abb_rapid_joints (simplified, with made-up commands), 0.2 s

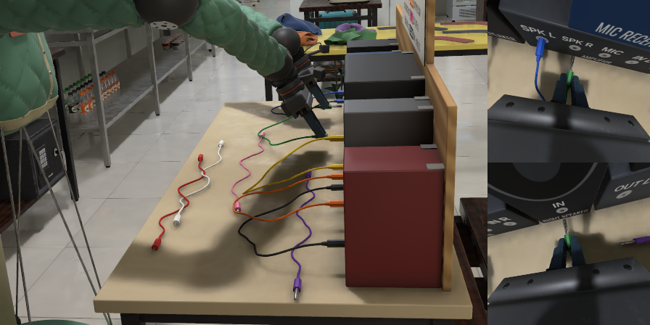R joints 94 16 -116 94 -121 62 -88, 855 79 60, 50 0 -87, 0 -100 0, 11. L joints 79 59 -95 103 54 -57 57, 854 369 59, 50 0 -86, 1 -100 0, 11. Torso joints 684. Base. Camera 946 -1604 567, -16 93 -32, 99 15 -7
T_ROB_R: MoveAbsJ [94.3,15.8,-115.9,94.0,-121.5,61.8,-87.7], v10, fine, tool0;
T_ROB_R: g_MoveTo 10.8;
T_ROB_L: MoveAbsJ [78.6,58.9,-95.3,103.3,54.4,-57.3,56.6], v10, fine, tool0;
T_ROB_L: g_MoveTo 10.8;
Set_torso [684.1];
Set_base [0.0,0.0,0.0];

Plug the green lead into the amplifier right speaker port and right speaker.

T_ROB_R: MoveAbsJ [94.2,15.7,-115.8,93.2,-121.2,61.5,-88.3], v30, fine, tool0;
T_ROB_R: g_MoveTo 0.0;
T_ROB_L: MoveAbsJ [78.8,58.4,-95.3,102.4,55.8,-57.4,55.1], v20, fine, tool0;
T_ROB_L: g_MoveTo 0.0;
Set_base [0.1,0.0,0.0];
